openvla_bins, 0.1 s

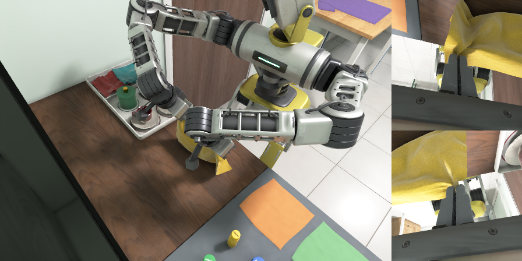R -39 -50 825, 33 32 89, -67 -58 46, 2. L 74 49 748, 32 31 89, -68 -58 45, 2. Base. Camera 750, 5 -65 -76

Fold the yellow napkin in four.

123 134 128 130 129 127 10 123 135 128 130 129 127 9 128 128 128
